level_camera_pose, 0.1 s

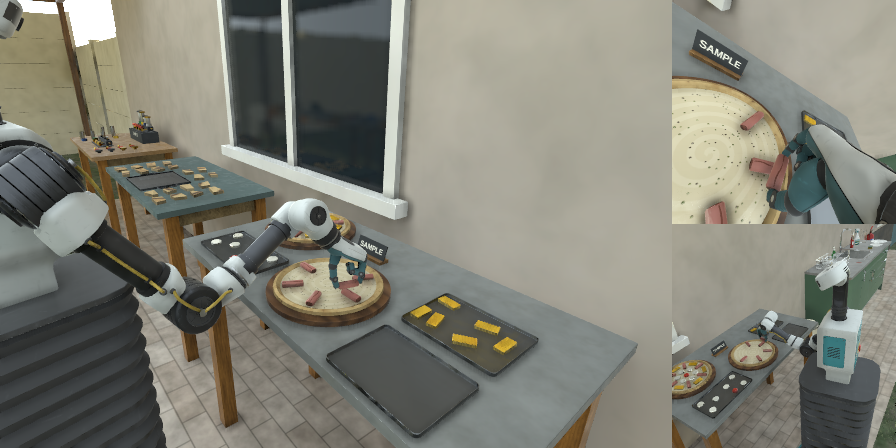R 33 503 901, 0 100 -1, 93 0 36, 32, tips 15 14 124, 15 78 126, 7 44 68, -10 41 61, -21 40 55. Base. Camera 585, 0 36 93, 100 0 0
R508626475500600499593500536032t500500500i500500500m500500500r500500500l500500500 B500500500

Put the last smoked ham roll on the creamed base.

R507626485500600500585500552017t500504500i500496500m500500501
